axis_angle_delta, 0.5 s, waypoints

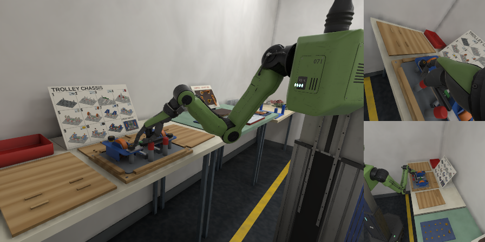R 528 -276 90, 0 1 -100, 89 -45 -1, 0, tips 33 78 94, 25 114 119, 5 40 64, -10 37 59. Base. Camera 724 413 383, -39 -88 -26, -92 39 6

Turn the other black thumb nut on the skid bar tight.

position: 2.7 1.7 -0.1; rotation: 0.19 0.05 0.98 3.4; thumb: 0.0 0.1 0.0; index: 0.7 -0.6 0.2; middle: 0.0 0.0 0.0; ring: 0.0 0.0 0.0
base: 0.0 0.0 0.1
